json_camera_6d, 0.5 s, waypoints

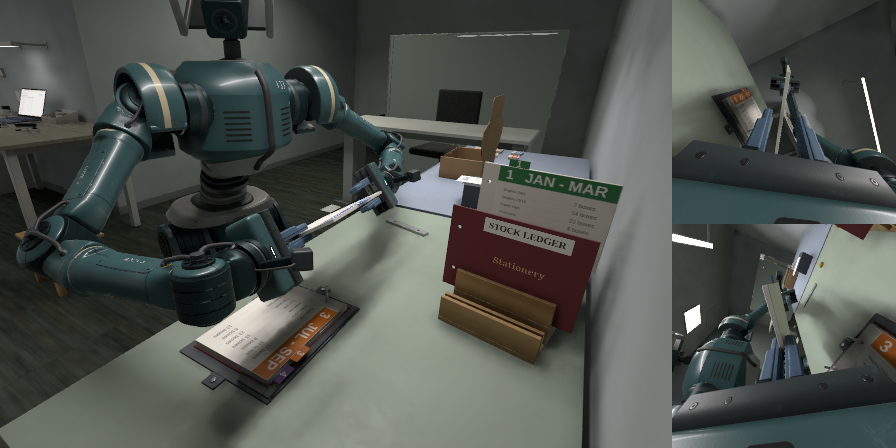R -55 16 585, 43 -27 86, 44 90 6, 5. L 51 -52 769, -41 30 -86, -52 -86 -5, 33. Base. Camera 410, 1 -92 -39
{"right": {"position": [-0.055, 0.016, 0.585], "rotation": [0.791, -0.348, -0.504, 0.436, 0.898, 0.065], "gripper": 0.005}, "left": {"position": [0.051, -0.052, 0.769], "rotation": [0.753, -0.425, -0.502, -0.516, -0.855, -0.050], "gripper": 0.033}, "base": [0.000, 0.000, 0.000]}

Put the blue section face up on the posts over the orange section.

{"right": {"position": [-0.134, 0.104, 0.528], "rotation": [0.863, 0.156, -0.481, -0.021, 0.962, 0.274], "gripper": 0.000}, "left": {"position": [0.148, -0.044, 0.766], "rotation": [0.572, -0.754, -0.322, -0.819, -0.503, -0.277], "gripper": 0.034}, "base": [0.000, 0.000, 0.000]}
